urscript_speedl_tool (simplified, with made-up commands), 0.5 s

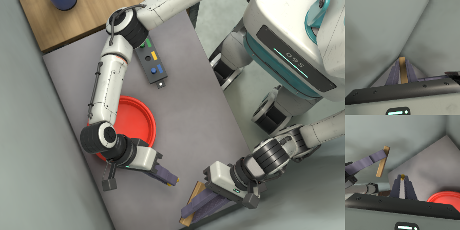R -11 1112 -71, 58 72 -39, -76 65 7, 13. L 43 1059 -151, -63 56 -54, -78 -48 41, 21. Base. Camera 1268, 0 100 8, 100 0 0

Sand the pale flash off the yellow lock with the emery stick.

right: speedl(in_tool([0.036, -0.086, 0.010, 0.41, -0.12, 0.72]), a=5)
right: rq_move(255)
left: speedl(in_tool([0.000, 0.000, 0.000, 0.00, 0.00, 0.00]), a=5)
left: rq_move(255)
set_base([0.000, 0.000, 0.000])
